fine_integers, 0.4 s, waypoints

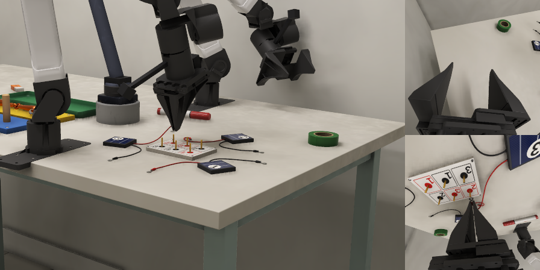R 239 -121 44, 3 33 -94, -99 13 1, 3. L 301 336 107, 72 -41 -56, -54 -84 -8, 75. Camera 953 -1208 333, -50 83 -23, 85 52 2
23868,-12122,4361,-18924,21639,3391,337,30087,33612,10733,24956,-7863,13615,7500

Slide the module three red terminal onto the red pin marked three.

24171,-12667,4725,-23483,17628,4260,0,30087,33608,10732,24955,-7864,13615,7500
